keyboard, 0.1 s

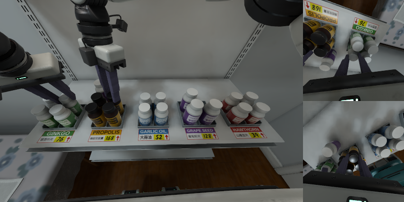R -139 251 253, -7 99 -10, 78 0 -62, 36. L -308 260 249, -15 93 32, -91 0 -42, 35. Base. Head -3 48. Camera 351, 0 74 67, 100 0 0

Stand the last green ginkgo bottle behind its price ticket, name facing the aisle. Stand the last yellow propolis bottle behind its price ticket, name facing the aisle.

R> f1 z15 L> f1 z15
